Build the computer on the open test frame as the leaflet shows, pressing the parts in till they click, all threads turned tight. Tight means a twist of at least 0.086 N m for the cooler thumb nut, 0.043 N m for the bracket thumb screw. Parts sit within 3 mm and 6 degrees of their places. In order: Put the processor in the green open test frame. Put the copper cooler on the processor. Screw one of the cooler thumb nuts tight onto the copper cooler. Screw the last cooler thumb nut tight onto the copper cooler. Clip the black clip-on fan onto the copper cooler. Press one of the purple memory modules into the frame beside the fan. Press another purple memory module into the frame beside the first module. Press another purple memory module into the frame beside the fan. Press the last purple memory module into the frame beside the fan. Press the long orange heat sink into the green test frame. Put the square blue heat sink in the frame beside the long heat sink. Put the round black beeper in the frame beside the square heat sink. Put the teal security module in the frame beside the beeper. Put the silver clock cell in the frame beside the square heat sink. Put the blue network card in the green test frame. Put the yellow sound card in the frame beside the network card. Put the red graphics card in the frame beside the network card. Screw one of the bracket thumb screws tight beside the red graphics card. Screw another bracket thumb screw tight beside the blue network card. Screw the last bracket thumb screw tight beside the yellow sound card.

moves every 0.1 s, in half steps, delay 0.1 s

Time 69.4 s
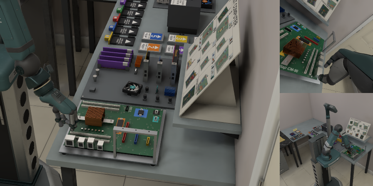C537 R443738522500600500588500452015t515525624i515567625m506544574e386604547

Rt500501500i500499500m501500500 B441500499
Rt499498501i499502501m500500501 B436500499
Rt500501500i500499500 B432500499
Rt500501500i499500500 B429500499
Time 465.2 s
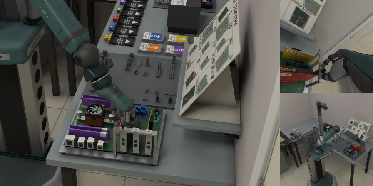C537 R489724507504600497578495438003t506534625i526559626m507544570e405623568

Rt506510499i496490498
Rt508511498i495489497
Rt509507499i497493498
Ri497493498
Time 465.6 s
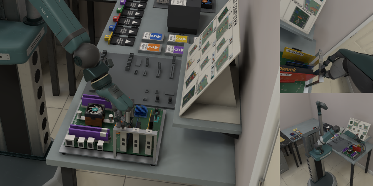C537 R489724507504600497578495438000t508539625i524555626m507544570e405623568

Ri497493497
Rt509507498i496493497
Rt509508497i496492496
Rt509509497
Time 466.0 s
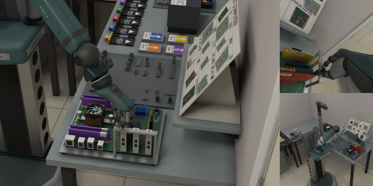C537 R489724507504600497578495438000t510537625i521556626m507544570e405622568

Rt509510496i497491496
Ri498490497
hold
Rt504509497i501492497
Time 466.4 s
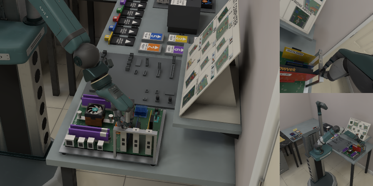C537 R488724506504600497578495438001t515535625i516558626m507544570e405623568

Rt503502499i500499499
Rt503496500i499505500
Rt503496500
hold
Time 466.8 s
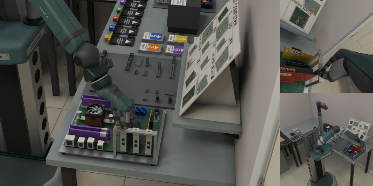C537 R488724507504600497578495438004t517533625i516560626m507544570e405623568

hold
Ri500501500
Ri500499500
Rt499500500i500501500m500500502
Rt497500500
Rm500500502
Rt498505500i500494500m500499503
Ri501494500
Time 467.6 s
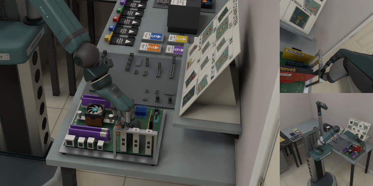C537 R489724507504600497578495438007t515531625i515563626m507544572e405623568

Rt500506500i501493500
Rt500502499i500497499
Rt501505498i501494498m500500499
Rt501509497i502490496m500500497
Rt501510497i502490496
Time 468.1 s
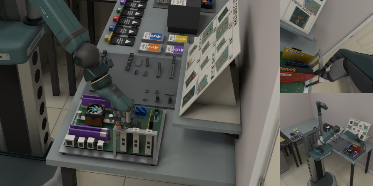C537 R489724507504600497578495438001t515534624i516558626m507543573e405623568

Rm500500497
Rm500500497
Rm500500497
Rm500500497
hold
Rm500500497
hold
Rm500500497
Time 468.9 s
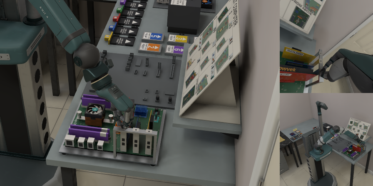C537 R488724506504600497578495438001t515535624i516557625m507544566e405623568

hold
hold
Rm500501499
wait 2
Rt501507498i501493498m500500501
Rt500498500i500502500m500499502
Rt499495500i501505500m500499503
Rt496496500i504503500m500500503
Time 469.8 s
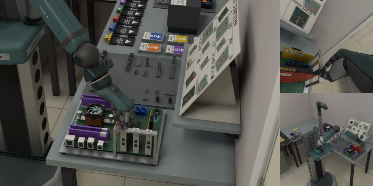C537 R489724507504600497578495438004t515533624i516560625m507544565e405623568

Rt492500500i508500500
Rt490504500i510496500m500500502
Rt491506500i507495500m500500502
Rt498507499i502494499
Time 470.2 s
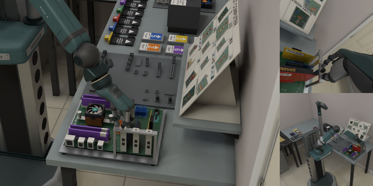C537 R489724507504600497578495438003t506533624i526559626m507544568e405623568

Rt505509499i497491498
Rt509510499i495489497m500500501
Rt509506500i496493498
Ri496493498m500500501
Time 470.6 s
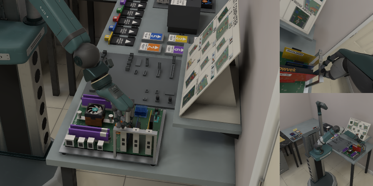C537 R489724507504600497578495438000t507539624i525553625m507544569e405623568

Rt508505499i496493497
Rt508506498i496493497
Rt508506497i496492496
Rt509507497
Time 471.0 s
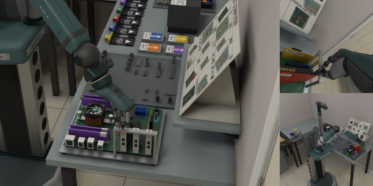C537 R489724507504600497578495438000t509538625i522556626m507544570e405623568

Rt509508497i497491496m500500501
Ri497491496
Rt507510497
Rt503499500i499500500
